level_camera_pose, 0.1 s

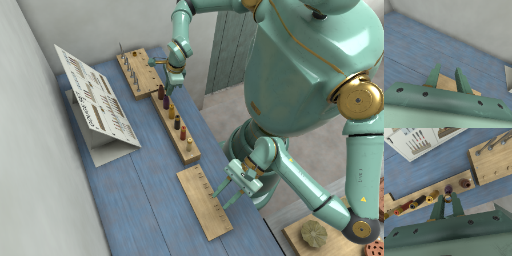R -40 894 725, -20 98 -6, -28 1 96, 18. L 142 849 272, -61 60 -52, -65 -1 76, 36. Base. Camera 1814, 5 85 52, 100 -6 0
R490723431480598494472501596018 L536712318439560448435499576036 B500500500

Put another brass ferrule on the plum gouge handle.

R490724431480598494472501596000
